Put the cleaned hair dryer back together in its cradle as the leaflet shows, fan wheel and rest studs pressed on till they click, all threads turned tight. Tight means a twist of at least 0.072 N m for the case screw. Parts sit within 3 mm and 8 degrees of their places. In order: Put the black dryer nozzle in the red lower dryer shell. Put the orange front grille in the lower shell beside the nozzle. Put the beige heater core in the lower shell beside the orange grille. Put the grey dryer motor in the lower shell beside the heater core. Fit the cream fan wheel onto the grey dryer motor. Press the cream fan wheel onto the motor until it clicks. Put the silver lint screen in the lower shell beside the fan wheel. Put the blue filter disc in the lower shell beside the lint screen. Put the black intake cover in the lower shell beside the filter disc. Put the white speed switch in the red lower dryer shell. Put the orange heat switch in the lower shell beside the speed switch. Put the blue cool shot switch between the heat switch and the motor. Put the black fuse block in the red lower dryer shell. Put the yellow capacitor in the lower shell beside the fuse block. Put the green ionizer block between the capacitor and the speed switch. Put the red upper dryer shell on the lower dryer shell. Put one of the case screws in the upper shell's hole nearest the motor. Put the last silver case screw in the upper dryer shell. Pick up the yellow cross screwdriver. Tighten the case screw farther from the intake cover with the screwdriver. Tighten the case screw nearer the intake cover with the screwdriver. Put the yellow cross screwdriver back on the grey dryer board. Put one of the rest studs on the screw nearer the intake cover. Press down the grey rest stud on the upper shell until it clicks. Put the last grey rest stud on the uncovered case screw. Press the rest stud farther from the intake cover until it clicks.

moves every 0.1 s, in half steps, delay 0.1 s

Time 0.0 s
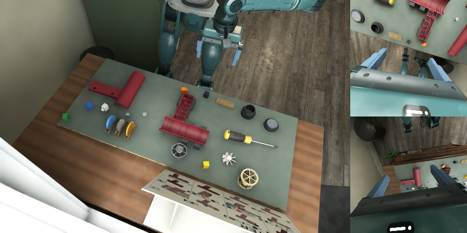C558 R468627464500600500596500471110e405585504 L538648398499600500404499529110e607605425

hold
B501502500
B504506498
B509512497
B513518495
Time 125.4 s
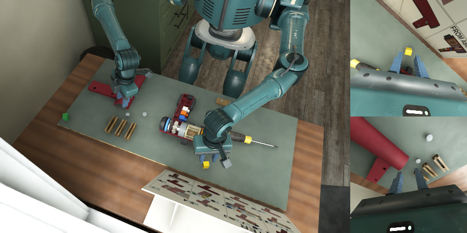C558 R451692381477597496553509416032e438624453 L532695326500600492400499492032e591636377

R379502479490532511500
R377502478490532511500
R381502477488530511500
R382500476488528511500
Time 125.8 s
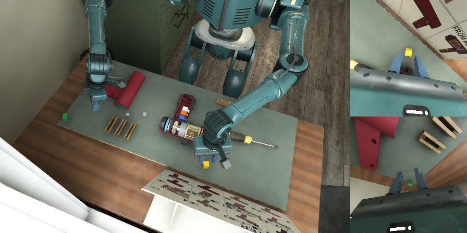C558 R425692377469595497532507405032e438626453 L532695326500600491400499492032e591636377

R394502480488526511500 L500500500
R411504482490522509500
R445516487493514506500
R477526491497506503500
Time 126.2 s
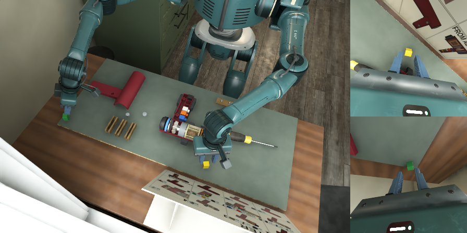C558 R402692373462592496513501401032e441630448 L532695325500600491400499492032e591636377

R497522495
hold
hold
hold
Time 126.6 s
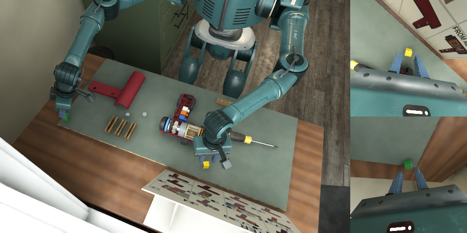C558 R399695372460592496510500400032e442633446 L532695325500600491400499492032e591636377

L498516500
L498530500500498498500
L500538500
L502534500
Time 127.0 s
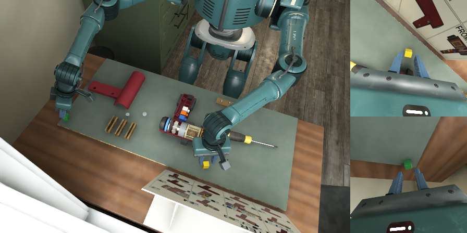C558 R399695372460592496510500401032e442633446 L532698326500600491400499491032e590638377

L502522500
hold
hold
L500500500
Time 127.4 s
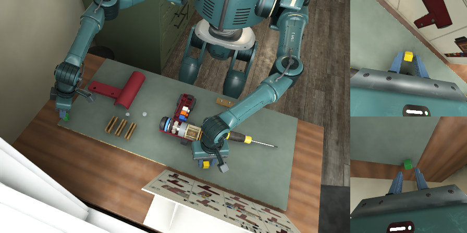C558 R399695372460592496510500401032e442633446 L532703326501600491400500491032e590640377

L500500500500500500485
hold
L500500500
hold
L500500500500500500495
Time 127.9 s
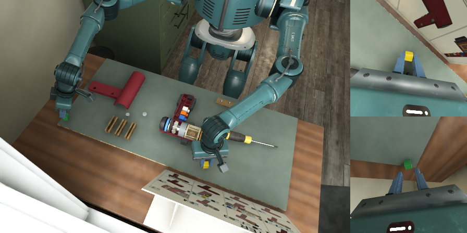C558 R399695372460592496510500401032e442633446 L532703326501600491400500491019e589640377

hold
hold
L500484500
L500466500
L500442502
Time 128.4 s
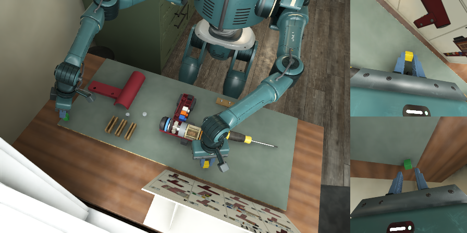C558 R399696372460592496510500401032e442633446 L532701326501600491400500491019e590640377

L498428509500502500500
L492428533500508500500
L485438564502512500500
L482462591502518500500e537470493
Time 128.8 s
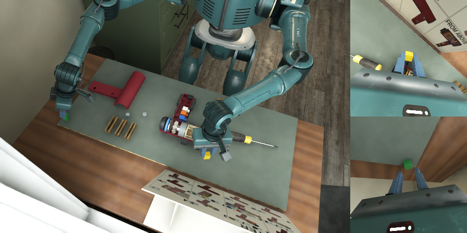C558 R399696372460592496510500401032e442633446 L531687330500600491400500495019e593633376

L478486607502520500500
L475500614502522500500
L474500616502524500500
L474500618500522500500
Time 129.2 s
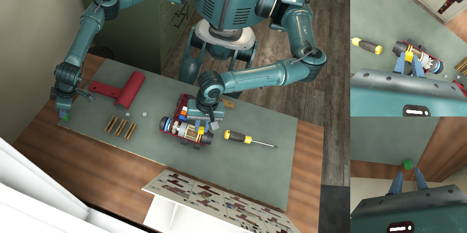C558 R399695372460592496510500401032e442633446 L527684350499600491400500508019e600629375

L474500616500522502500
L472502617502524501500
L475504612502522500500
L479514594502518500500
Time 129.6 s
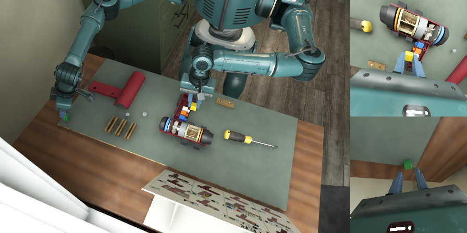C558 R400695372460592496510500401032e442633446 L521684378497600491404500526019e598628375

L483526572502514500500
L491536539500508500500
L497534513
L499522502
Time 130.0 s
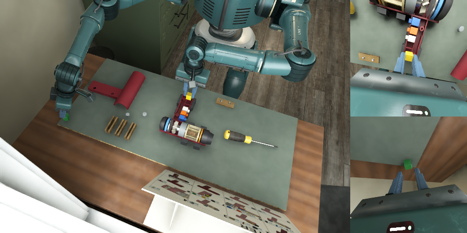C558 R399696372460592496510500401032e442633446 L519689390497600491406500534019e593630376

hold
hold
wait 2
L501500498498500500500
L501502498496500501500
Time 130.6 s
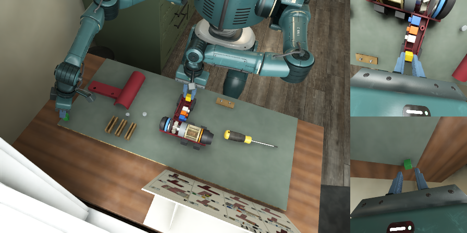C558 R399695372460592496510500401032e442633446 L519691390497600491406500534019e593632376

L502510500
L502518501
L500522500
L500524500
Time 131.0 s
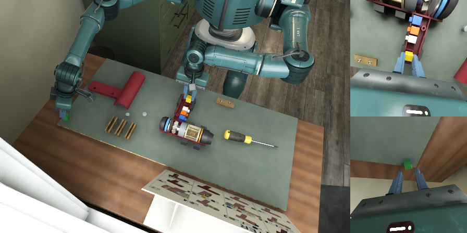C558 R399695372460592496510500401032e442633446 L519694390496599490406500534019e593632376

L500524500
L500522500
L500512500
L500504500
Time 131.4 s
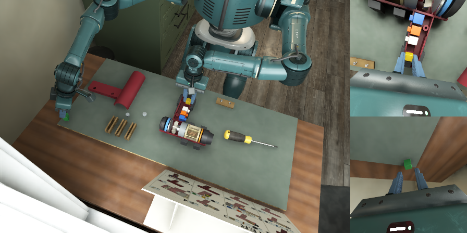C558 R399695372460592496510500401032e442633446 L519699390496599490406500534019e593635376

hold
hold
L500500500500500500510
L500500500500500500509
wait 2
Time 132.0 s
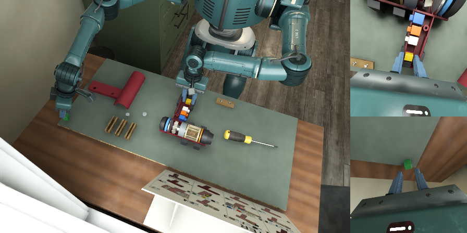C558 R399695372460592496510500401032e442633446 L519699390496599490406500534029e593635376

hold
hold
R500514500 L500484500
R500526500 L503468497
R500534500 L519454487
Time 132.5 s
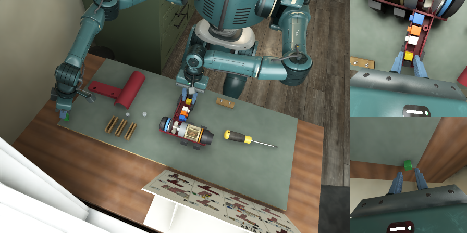C558 R400697372460592496510500401032e442633446 L519697390496599490406500534028e593635376

R500530498 L543450473501500498500
R500520500 L569456454503500497500
L586468441506500499500
L597474434506500499500
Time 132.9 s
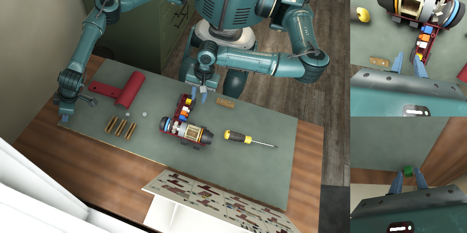C558 R399703372460592496510500401032e443636444 L529687383497600491406500534028e602630375

L597472434506500499500
L595474436506500499500
L597474436505500497500
L595474436505500497500
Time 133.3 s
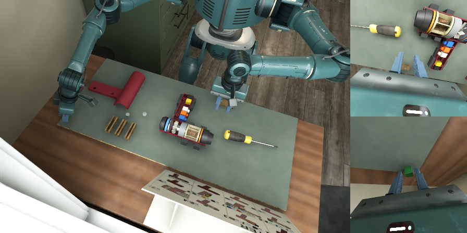C558 R399702372460592496510500401032e443636445 L550682369498600496406499535028e624628375

L593474437e569488521
L588476440504500499500e564488523
L576480450503500497500
L556484461503500497500
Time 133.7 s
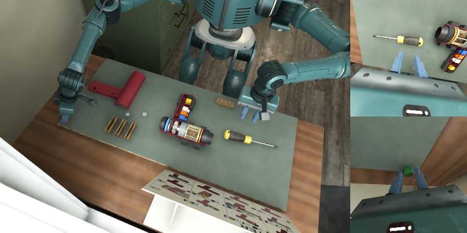C558 R399702372460592496510500401032e443636445 L567677357499600498406499535028e639626380

L537490474
L518496489
L505498497
hold
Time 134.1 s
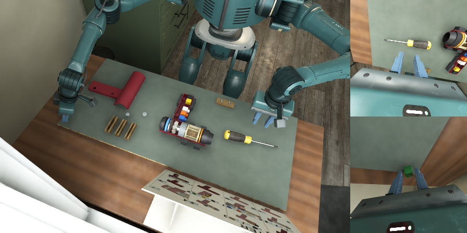C558 R399702372460592496510500401032e443636445 L576674351500600500406500535028e644626382

hold
R500500500500500500484
hold
hold
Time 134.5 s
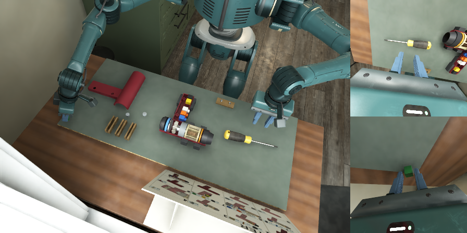C558 R399702372460592496510500401030e443636445 L575674351500600500406500535028e644626382

hold
hold
hold
R500484500500500500496
R506468500500498500500
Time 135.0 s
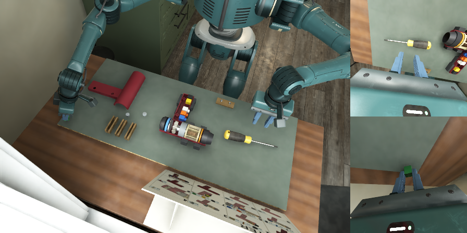C558 R400702372460592496510500401019e443636445 L575674351500600500406500535028e644626382

R530460503500492498500
R557464506501484498500
R589472508503476497500
R610482511503470495500e480468536
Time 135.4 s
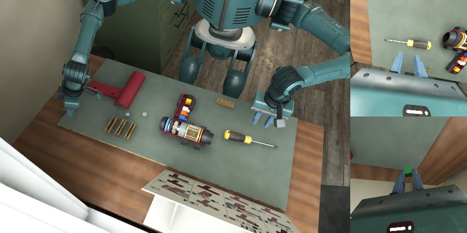C558 R408695372462592493518500402019e440631449 L575674351500600500406500535028e644626382

R617488513503468495500
R619490513503468495500
R619490513501468496500 L500500500
R621490513501468496500
